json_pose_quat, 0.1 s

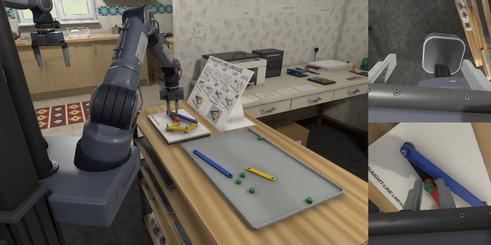R 569 -259 59, 0 0 -100, 12 -99 0, 25. L 402 192 326, 0 0 -100, 0 -100 0, 110. Base. Camera -544 -484 536, 89 14 -42, 14 -99 -2
{"right": {"position": [0.569, -0.259, 0.059], "rotation": [0.001, 0.998, 0.059, 0.002], "gripper": 0.025}, "left": {"position": [0.402, 0.192, 0.326], "rotation": [0.000, 1.000, 0.000, -0.001], "gripper": 0.110}, "base": [0.000, 0.000, 0.000]}

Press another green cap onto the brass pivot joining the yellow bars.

{"right": {"position": [0.569, -0.259, 0.063], "gripper": 0.028}}
